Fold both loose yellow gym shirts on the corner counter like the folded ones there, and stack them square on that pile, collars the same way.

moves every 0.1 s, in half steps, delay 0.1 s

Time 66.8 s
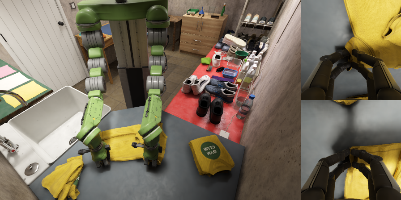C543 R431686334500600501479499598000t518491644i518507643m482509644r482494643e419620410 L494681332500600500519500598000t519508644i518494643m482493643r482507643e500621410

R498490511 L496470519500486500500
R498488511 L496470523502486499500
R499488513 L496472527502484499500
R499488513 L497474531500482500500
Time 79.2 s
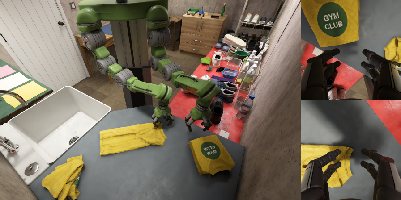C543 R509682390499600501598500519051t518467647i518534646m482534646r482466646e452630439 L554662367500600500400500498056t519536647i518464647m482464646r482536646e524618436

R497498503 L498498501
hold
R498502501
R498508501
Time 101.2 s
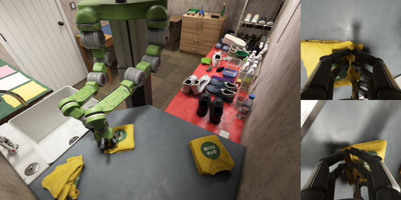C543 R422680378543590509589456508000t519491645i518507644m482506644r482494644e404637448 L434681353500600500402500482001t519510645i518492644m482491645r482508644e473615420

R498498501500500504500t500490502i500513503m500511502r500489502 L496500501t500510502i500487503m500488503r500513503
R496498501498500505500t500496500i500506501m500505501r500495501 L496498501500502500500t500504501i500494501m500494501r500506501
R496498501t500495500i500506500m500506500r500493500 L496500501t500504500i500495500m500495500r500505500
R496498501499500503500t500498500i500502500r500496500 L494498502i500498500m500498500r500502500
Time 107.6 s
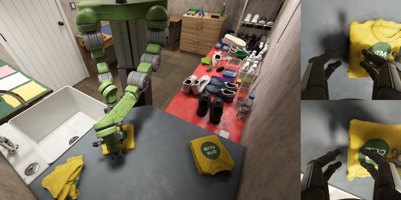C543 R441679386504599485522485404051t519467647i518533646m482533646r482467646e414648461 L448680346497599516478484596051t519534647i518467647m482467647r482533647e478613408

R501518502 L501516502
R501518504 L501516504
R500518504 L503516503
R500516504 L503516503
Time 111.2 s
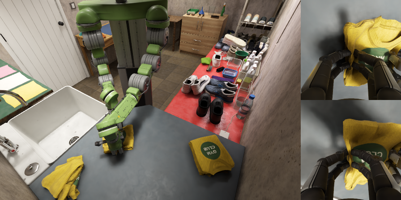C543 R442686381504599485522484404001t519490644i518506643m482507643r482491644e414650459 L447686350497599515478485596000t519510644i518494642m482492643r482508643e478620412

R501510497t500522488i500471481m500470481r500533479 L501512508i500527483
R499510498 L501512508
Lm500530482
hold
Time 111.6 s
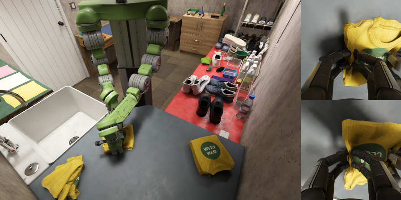C543 R442686381504599485522484404000t519490644i518506643m482507643r482491644e414650458 L447686351497599515478485596000t519510644i518494642m482492643r482508643e478621412

hold
hold
hold
hold
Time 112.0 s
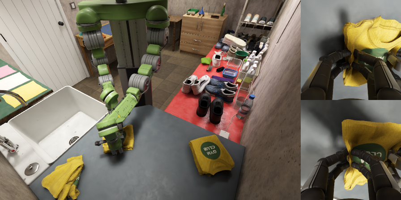C543 R442686381504599485522484404000t519490644i518506643m482507643r482491644e414650458 L447686351497599515478485596000t519510644i518494642m482492643r482508643e478621412

hold
hold
hold
hold
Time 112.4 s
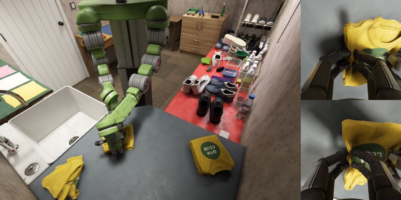C543 R442686381504599485522484404000t519490644i518506643m482507643r482491644e414650458 L447686351497599515478485596000t519510644i518494642m482492643r482508643e478621412

hold
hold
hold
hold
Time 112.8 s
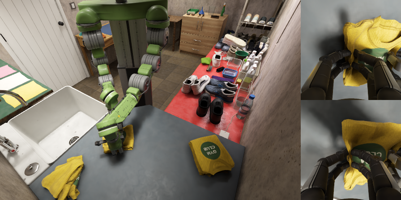C543 R442686381504599485522484404000t519490644i518506643m482507643r482491644e414650458 L447686351497599515478485596000t519510644i518494642m482492643r482508643e478621412

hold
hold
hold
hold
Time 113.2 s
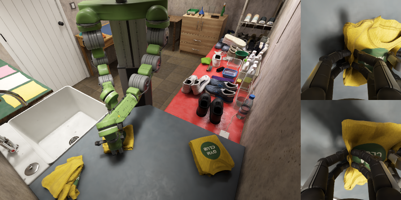C543 R442686381504599485522484404000t519490644i518506643m482507643r482491644e414650458 L447686351497599515478485596000t519510644i518494642m482492643r482508643e478621412

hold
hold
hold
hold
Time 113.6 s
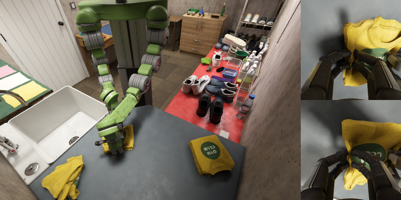C543 R442686381504599485522484404000t519490644i518506643m482507643r482491644e414650458 L447686351497599515478485596000t519510644i518494642m482492643r482508643e478621412

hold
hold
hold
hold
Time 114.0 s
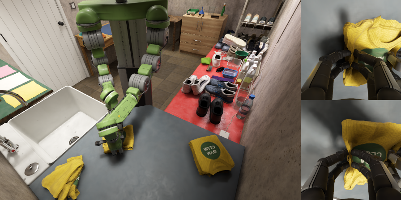C543 R442686381504599485522484404000t519490644i518506643m482507643r482491644e414650458 L447686351497599515478485596000t519510644i518494642m482492643r482508643e478621412

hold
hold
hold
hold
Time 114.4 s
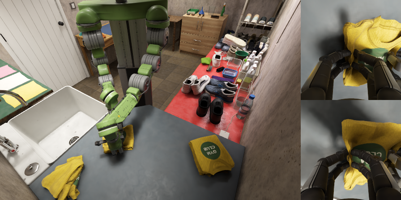C543 R442686381504599485522484404000t519490644i518506643m482507643r482491644e414650458 L447686351497599515478485596000t519510644i518494642m482492643r482508643e478621412

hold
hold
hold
R500502500 L500506506
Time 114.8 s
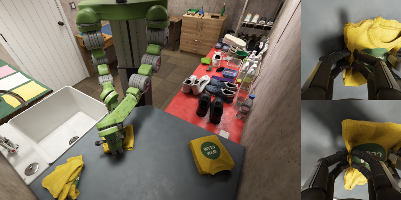C543 R442686381504599485522484404000t519490644i518506643m482507643r482491644e414650458 L447686351497599515478485596000t519510644i518494642m482492643r482508643e478621412

R500494500 L500498506
R500486500 L500488506
R501478502 L500480506r500469481
R501472502r500533479 L500472506i500528483
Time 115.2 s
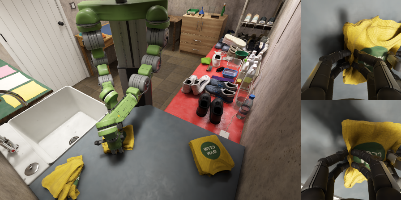C543 R442684380504599485522485404000t519490644i518506643m482507643r482491644e415649457 L447684351497599516478484596000t519510644i518494642m482492643r482508644e479620413

R501470504 L500470506t500478488m500531481
R501470502 L501470504r500469480
R501474502 L501474504
R500478500 L501478502
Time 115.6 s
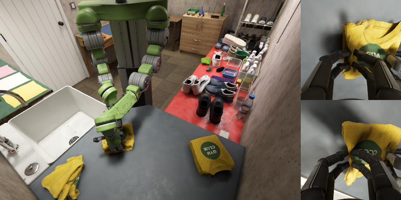C543 R442677381504599485522485404000t519490644i518506643m482507643r482491644e415646456 L447678351497599515478484596000t519510644i518494642m482492643r482508644e479618413

R501482502 L501482502
R501488502 L501488502
hold
hold
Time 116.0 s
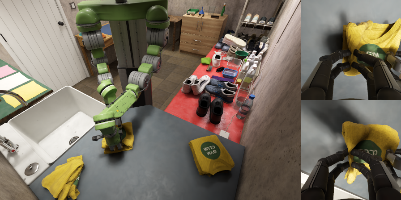C543 R442675381504599486522485404000t519490644i518506643m482507643r482491644e415645456 L447676351497599516478484596000t519510644i518494642m482492643r482508644e479616413

hold
hold
hold
L499500503
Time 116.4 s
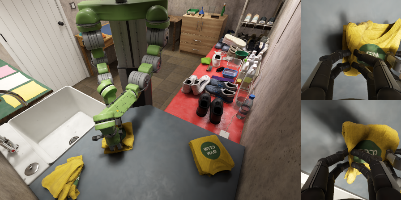C543 R442675381504599485522485404000t519490644i518506643m482507643r482491644e415645456 L447676351497599516478484596000t519510644i518494642m482492643r482508644e479616413

hold
hold
hold
R507506502 L510508505501500502500
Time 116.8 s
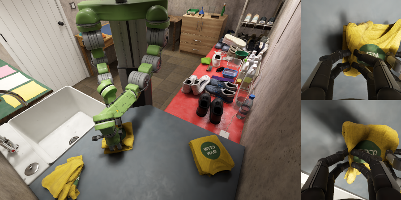C543 R442675381504599485522485404000t519490644i518506643m482507643r482491644e415645456 L447676351498599516478484596000t519510644i518494642m482492643r482508644e478616413

R512516504 L522518507503500501500
R519522505 L526522507503500501500
R522524507e504506499 L526520505503500501500e513520499
R522526507 L524518506503500501500
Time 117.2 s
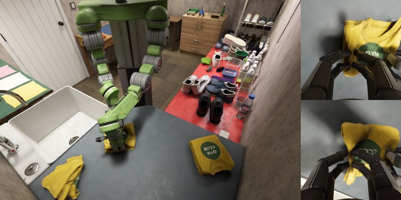C543 R445679381503599485522485404000t519490644i518506643m482507643r482491644e416647456 L451680352497598517478482596000t519510644i518494642m482492643r482508644e480618413

R522526507 L519516505504500500500
R519520505 L514510503
R515518505 L510506503503500501500m500530482r500469481
L506504504t500479489i500526485m500529483r500470482
